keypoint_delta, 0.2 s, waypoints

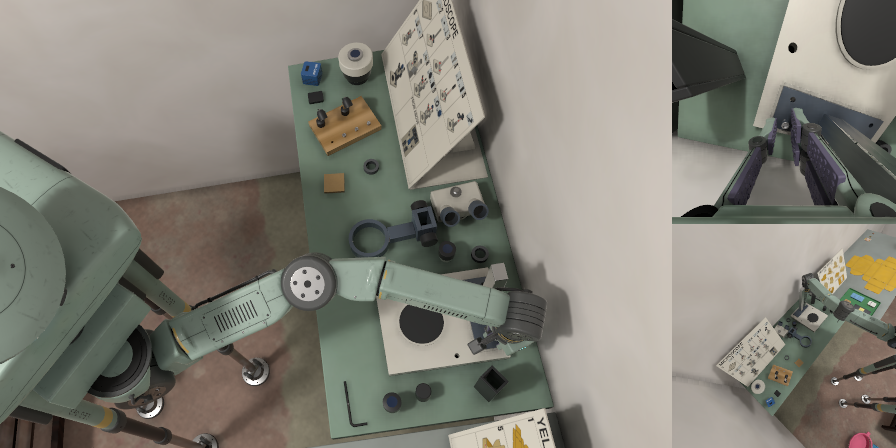R 214 1244 302, -1 100 10, -44 -9 89, 18. Base. Camera 1295, -9 90 42, 100 10 0

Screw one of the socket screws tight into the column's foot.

R501500501513499509488501489 B500500500
